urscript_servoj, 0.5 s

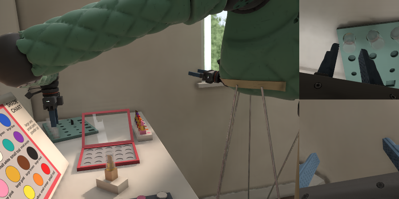R joints -25 88 -31 136 -72 -74 129, 510 -449 1004, 99 -2 17, -2 -100 1, 110. L joints 64 47 -78 90 72 -83 88, 824 302 862, -1 0 -100, 71 -70 -1, 35. Torso joints 766. Base. Camera -110 883 1155, 57 -79 -20, -82 -58 -5
servoj([-0.4329, 1.5433, -0.5410, 2.3747, -1.2598, -1.2868, 2.2530]) # right
rq_move(0) # right
servoj([1.1127, 0.8142, -1.3535, 1.5710, 1.2606, -1.4499, 1.5350]) # left
rq_move(173) # left
set_torso([0.766])
set_base([0.000, 0.000, 0.0000])

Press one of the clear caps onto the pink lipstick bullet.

servoj([1.0826, 0.7990, -1.3583, 1.5420, 1.2382, -1.4183, 1.5261]) # left
set_base([0.000, 0.000, -0.0002])
